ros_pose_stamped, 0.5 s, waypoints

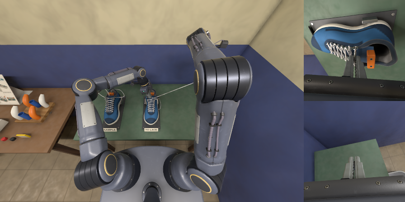R 504 -337 428, -9 -63 -77, -99 14 0, 3. L 542 16 180, -13 -29 -95, 97 -21 -7, 4. Base. Head 0 54. Camera 47 0 802, 59 0 -81, 0 -100 0
right_pose: {position: {x: 0.5036, y: -0.3368, z: 0.4285}, orientation: {x: 0.618, y: -0.709, z: 0.222, w: 0.257}}
right_gripper: {position: 0.0027}
left_pose: {position: {x: 0.5424, y: 0.0162, z: 0.1800}, orientation: {x: 0.765, y: 0.624, z: -0.142, w: 0.071}}
left_gripper: {position: 0.0040}
base: {forward: 0.0000, left: 0.0000, turn_left: 0.000}
head: {pan: 0.000, tilt: 0.942}

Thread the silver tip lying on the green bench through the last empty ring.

right_pose: {position: {x: 0.5036, y: -0.3367, z: 0.4286}, orientation: {x: 0.618, y: -0.708, z: 0.223, w: 0.258}}
right_gripper: {position: 0.0000}
left_pose: {position: {x: 0.5459, y: 0.0288, z: 0.1748}, orientation: {x: 0.753, y: 0.640, z: -0.146, w: 0.044}}
left_gripper: {position: 0.0000}
base: {forward: 0.0000, left: 0.0001, turn_left: 0.000}
